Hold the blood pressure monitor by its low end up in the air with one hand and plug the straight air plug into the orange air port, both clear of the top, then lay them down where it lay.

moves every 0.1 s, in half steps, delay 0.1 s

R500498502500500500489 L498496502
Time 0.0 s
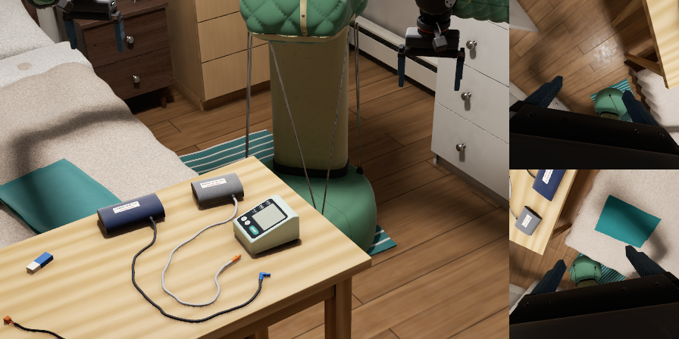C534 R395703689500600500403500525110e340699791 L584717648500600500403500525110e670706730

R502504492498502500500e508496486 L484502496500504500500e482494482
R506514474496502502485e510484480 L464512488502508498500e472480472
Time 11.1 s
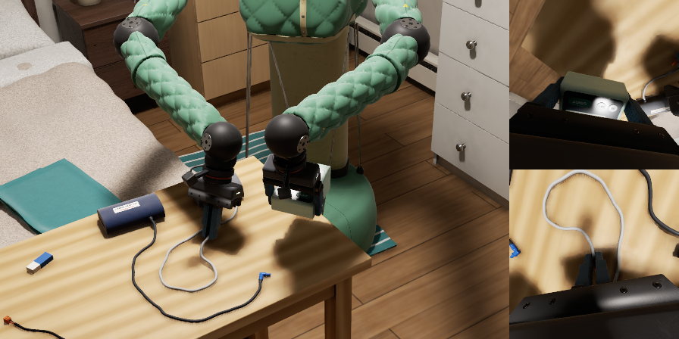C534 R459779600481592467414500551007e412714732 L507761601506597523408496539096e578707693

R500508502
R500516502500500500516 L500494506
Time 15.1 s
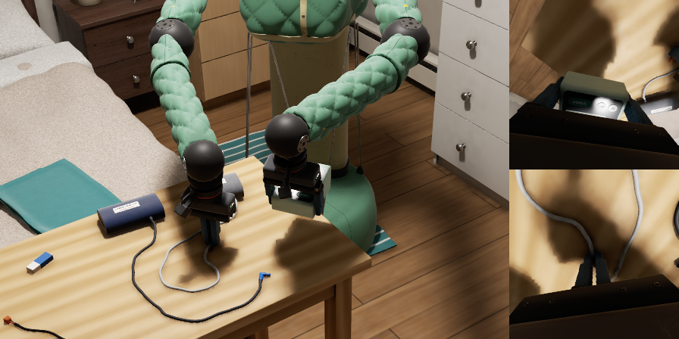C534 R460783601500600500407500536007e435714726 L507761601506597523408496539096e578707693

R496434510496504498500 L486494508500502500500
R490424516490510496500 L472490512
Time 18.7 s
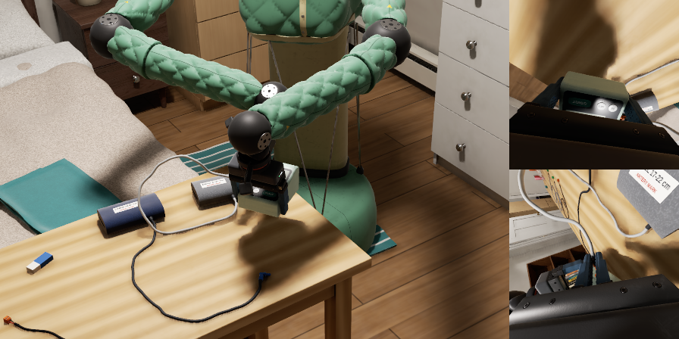C534 R475757624459549423518587545007e395714740 L489762605507598520410497543096e567707693

R512498496e526486484
R508496498e520488488
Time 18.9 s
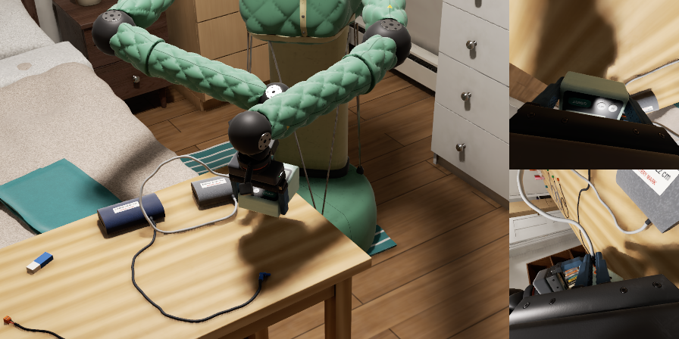C534 R477758623459549423518587545007e397711738 L489763605507598520410497543096e567707693

R508498500500500500500e518488490
R508496500e524484486
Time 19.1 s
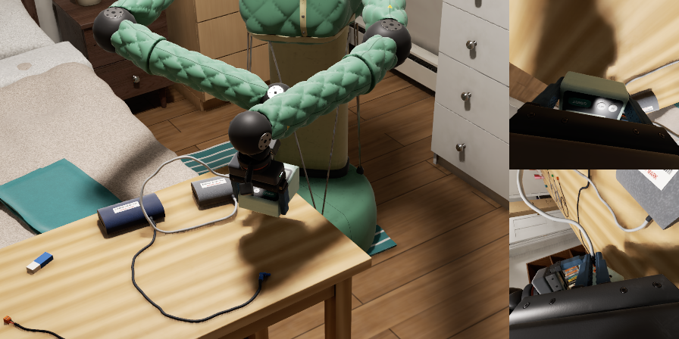C534 R478758623459549423518587545007e398709737 L489763605507598520410497543096e567707693

R510496498e522486488 L498494504502502500500
R508496498e522490488
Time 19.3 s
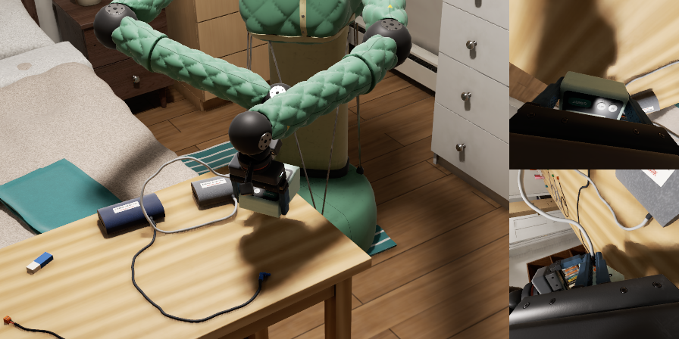C534 R479758622458548423518587545007e399706736 L490763605507598520410497544096e567707693

Re516498492 L496494506
hold
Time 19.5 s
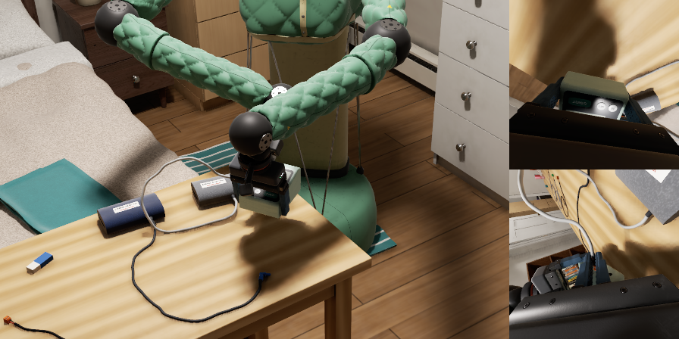C534 R479758622458548423518587545007e401703735 L490763605507598520411497545096e567707693

R502496500
hold
hold
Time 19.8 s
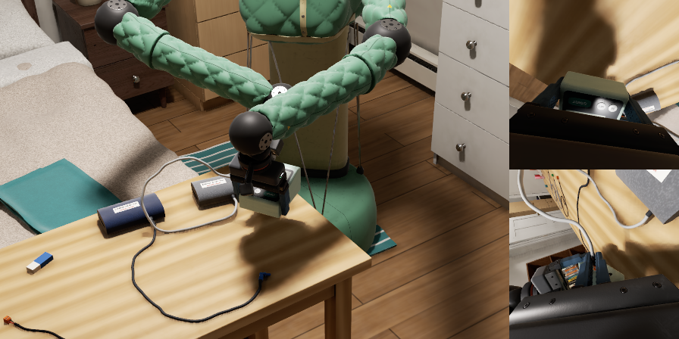C534 R479758622458549423518587545007e401702735 L490763605507598520411497545096e567707693

R506498500e514502494
R512498500e524492488
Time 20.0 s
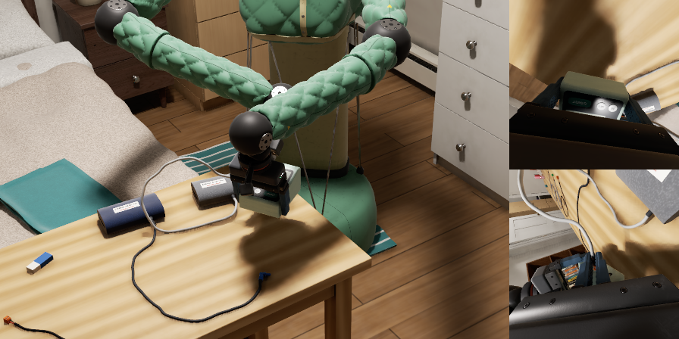C534 R479758622458549423518587545007e401702735 L490763605507598520411497545096e567707693

R514496500e524488488
R516496498e522492490
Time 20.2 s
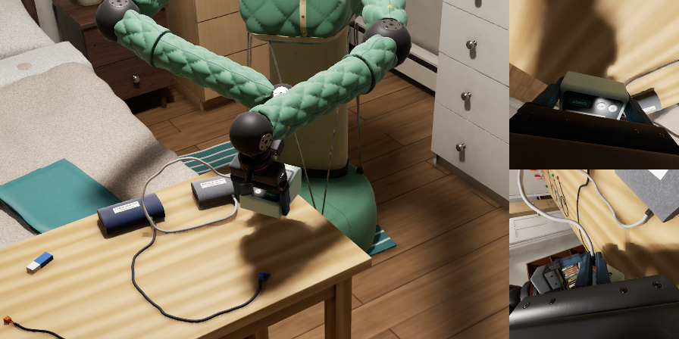C534 R480758622458548423518587545007e402700735 L490763605507598520411497545096e567707693

R516496498e520500492
R516496498
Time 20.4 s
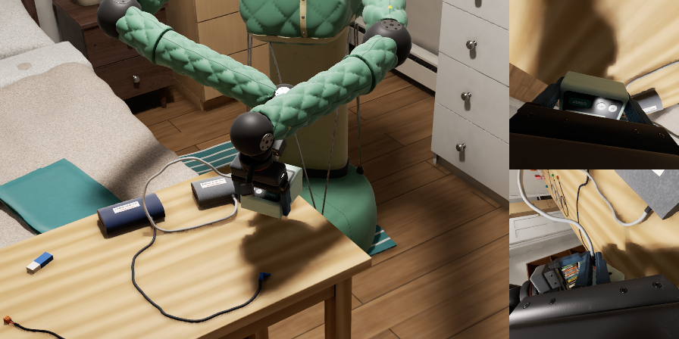C534 R481758622457548424518587545007e403698734 L490763605507598520411497546096e567707693

R518496496
R516498498
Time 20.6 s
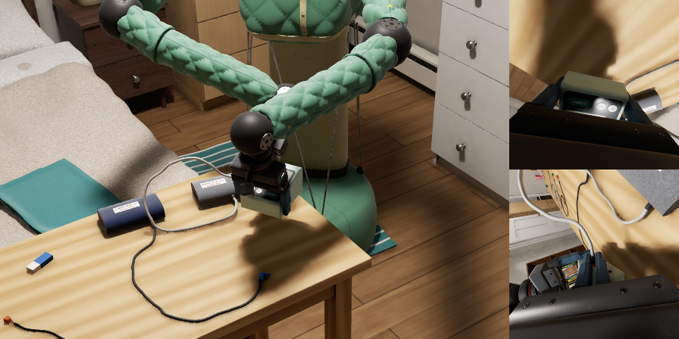C534 R482758621457548424518587545007e404697733 L490762605507598520411497546096e567707693

R514496498
hold
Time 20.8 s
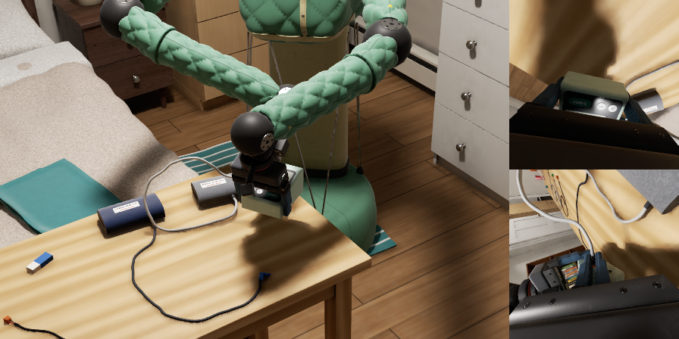C534 R482758621457549424518587545007e405697733 L491763604508598520411497546096e567707693

R504496502
R496494504
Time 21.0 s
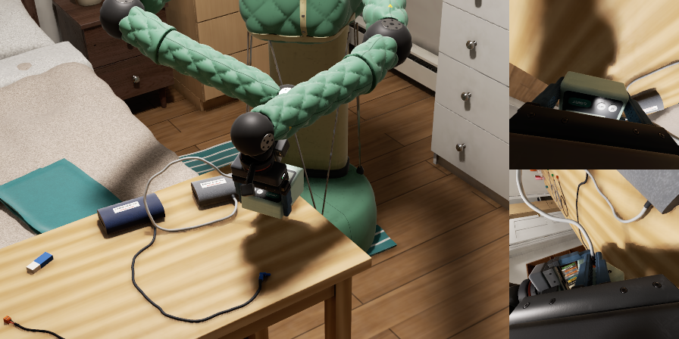C534 R482758621457548424518587545007e405697733 L491763604508598520411497546096e567707693

R490494506
R486496508
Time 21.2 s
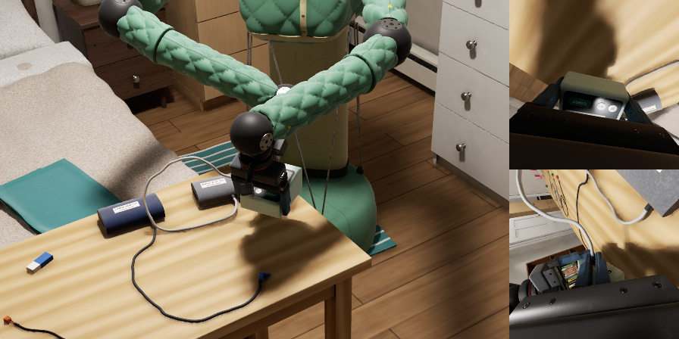C534 R481758622458548423518587545007e404697734 L490762605507598520411497545096e567707693

hold
hold
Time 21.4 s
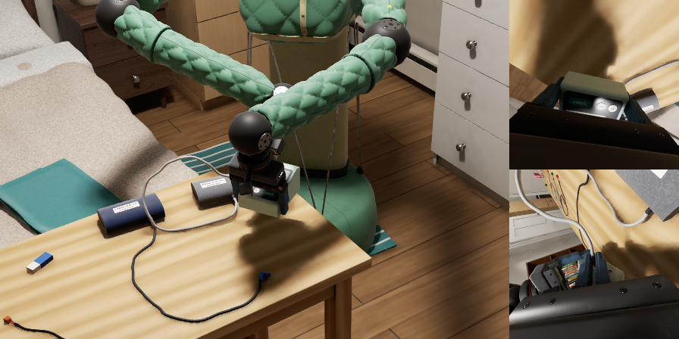C534 R480758622459549423518587545007e402697734 L489762605506598521410497544096e567707693

R498496504
hold
R498496504500500500516
hold
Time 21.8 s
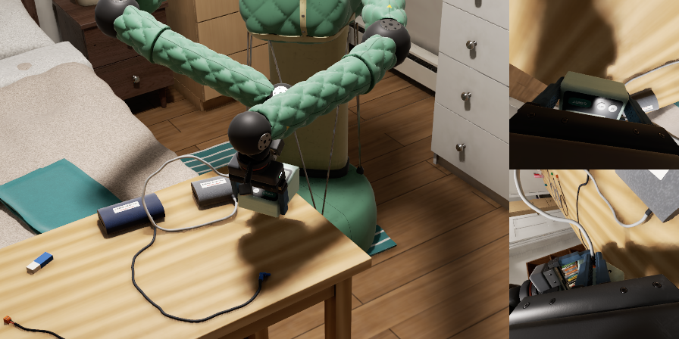C534 R480758622459549423518587545007e402697734 L489763605506598521410496544096e567707693

hold
hold
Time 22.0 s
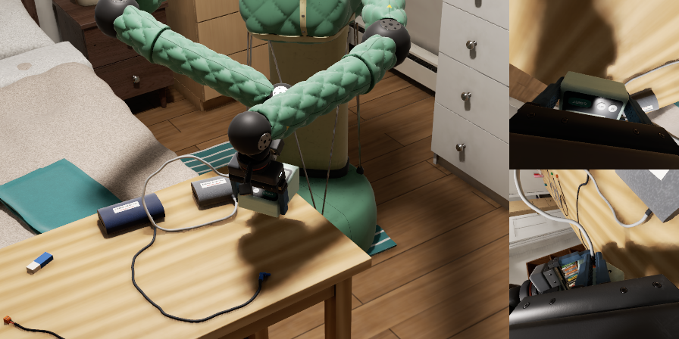C534 R480758622459549423518587545016e402697735 L489763605506598521410497544096e567707693

R498494506
R500490516
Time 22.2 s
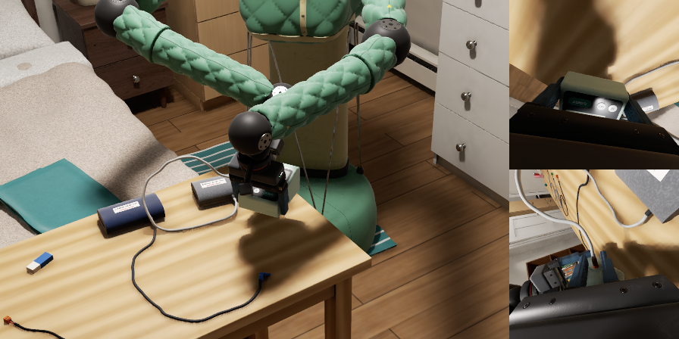C534 R480758622459549423518587545023e402697735 L489763605507598521410497544096e567707693

R500482530
R496474542502500500500
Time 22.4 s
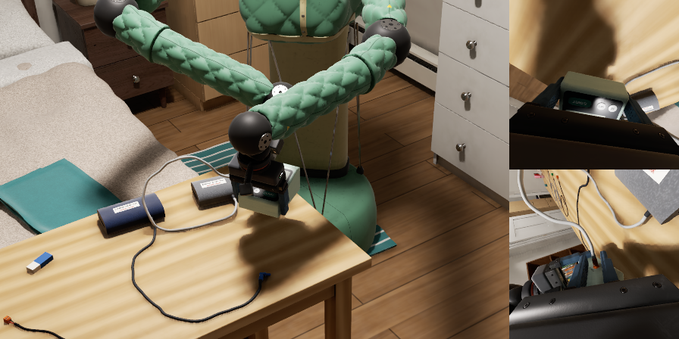C534 R480757623459549423518587545023e401697735 L489763605507598521410497544096e567707693

R486470546504502498500
R468468546508502494500 L496498502500512498500
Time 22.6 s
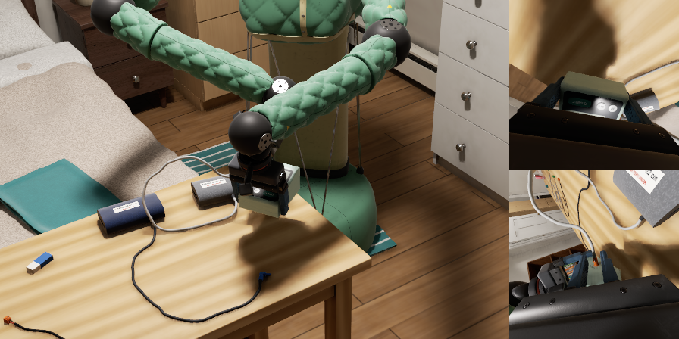C534 R480755628459549423518587546023e398695736 L489763605507598521410497544096e567707693

R454470544512500494500 L490504498500524498500
R442472542514500492500 L486506498500532498500
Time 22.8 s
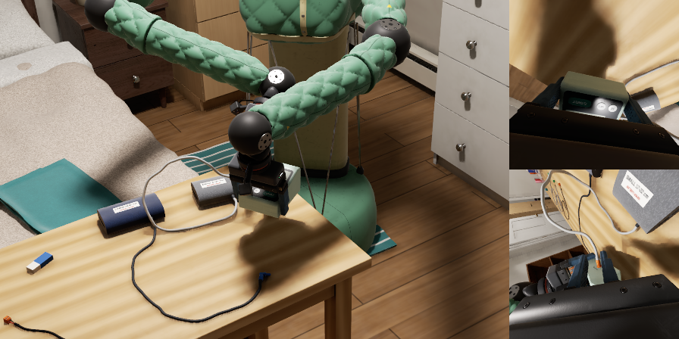C534 R477751633460552425520585548023e394693739 L489763605508598520412497548096e566707693

R438472538516500492500 L486508496500538498500
R438470536516500492500 L486510496500540496500
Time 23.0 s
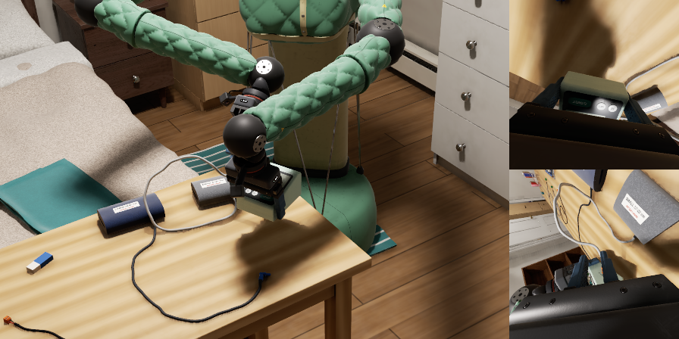C534 R471749637461557427522582552023e387691743 L488764604510598519418497558096e563707693

R440472536516500492500 L486514496500538496500
R438470536516500490500e448486540 L486520496500540496500
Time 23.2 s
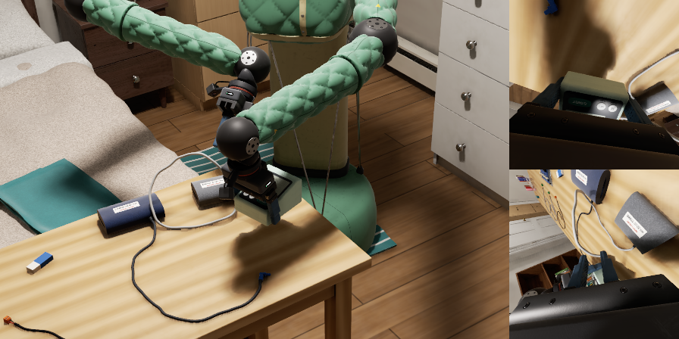C534 R464746641463562431524578557023e380689747 L486766603514598517428498569096e559707694

R440472536516500490500 L490526496500538498500
R442470536516502492500 L492536498500530498500
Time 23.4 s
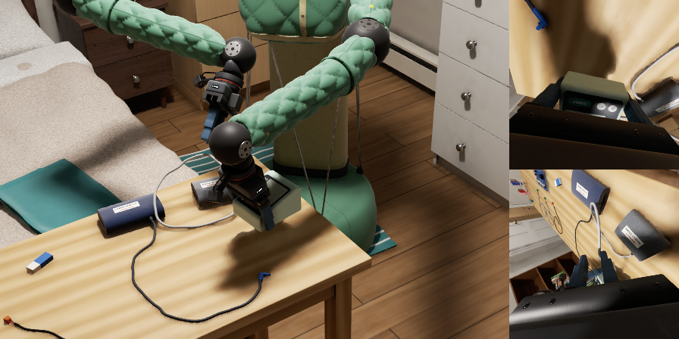C534 R457743645466568435527574562023e373687752 L484769602518597515440499580096e554707695

R444472536516502492500 L496544500500520498500
R448474532516500494500 L498540504500512498500
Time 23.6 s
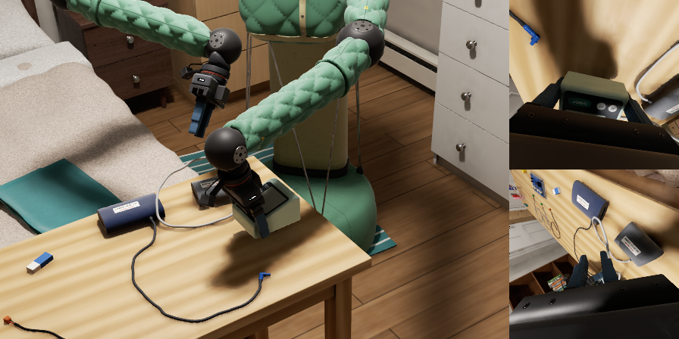C534 R450740649468572439530569566023e368685757 L483773601520597512450499586096e551709695

R454478528514500494500 L502528504
R464478524510500494500 L504520504e448512516
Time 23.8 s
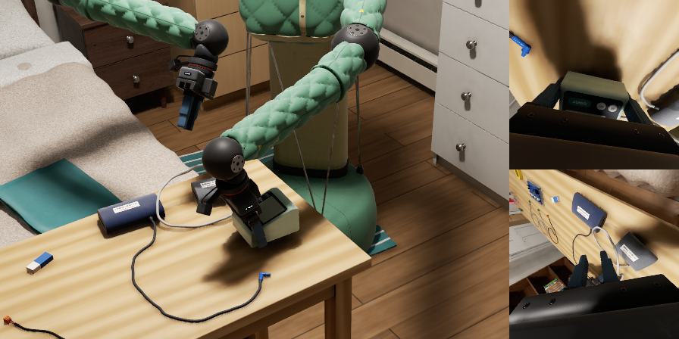C534 R444738652470577443532564570023e363683762 L482778601521597511454500589096e549711696

R472484520508500496500e484500514 L504514506e448508514
R486490512 L506502504e446508516
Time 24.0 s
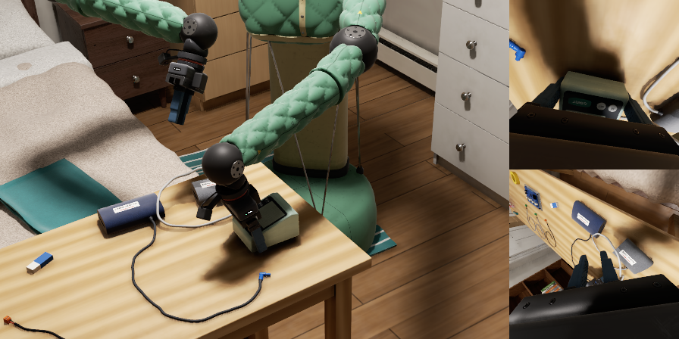C534 R440736654471579446533561572023e359683766 L482780601521597511455499589096e549712696

L504498504500500500500e446506518
Le446510516
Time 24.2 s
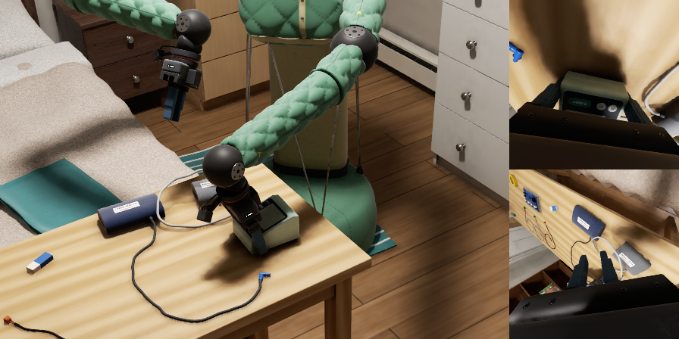C534 R437734656472581448534559573023e358681768 L482782601521597511454500589096e549712696

hold
hold
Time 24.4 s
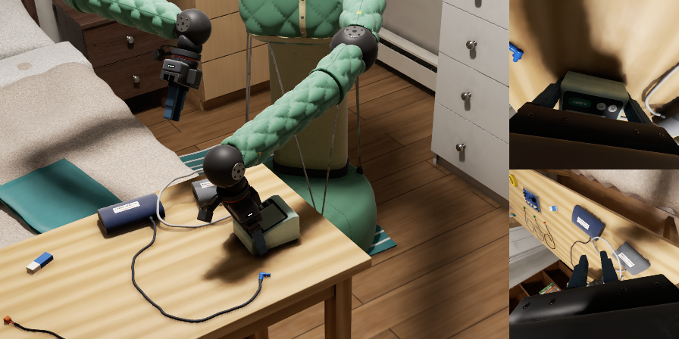C534 R437735656472581448534559574023e358682768 L482782601521597511454500589096e548712696

hold
R504496500
R506496498
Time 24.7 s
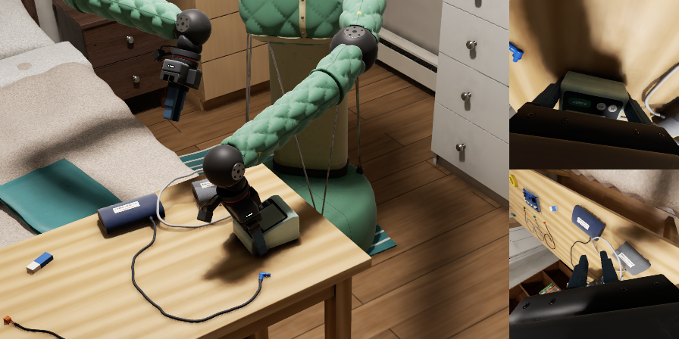C534 R437735656472581448534559574023e358682768 L482782601521597511454500589096e548712696

hold
hold
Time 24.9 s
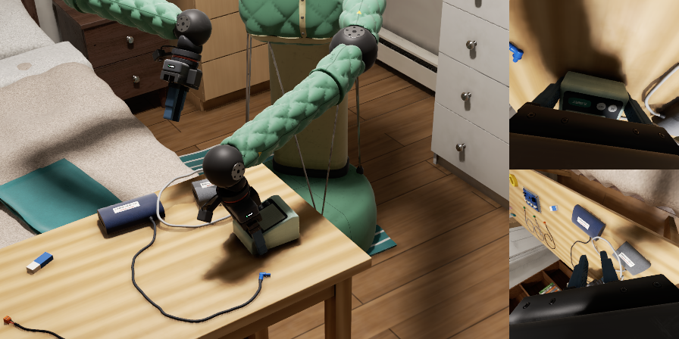C534 R438735656472581448534559573023e358682767 L482782601521597511454500589096e548712696

hold
L504496504
hold
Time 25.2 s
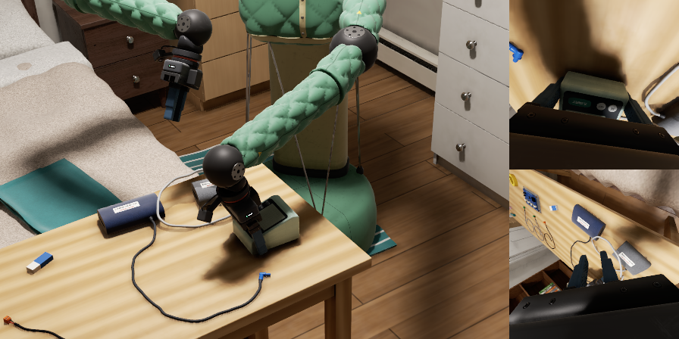C534 R438735655472581448534559574023e358682767 L482782601521597511454500589096e548712696

hold
hold
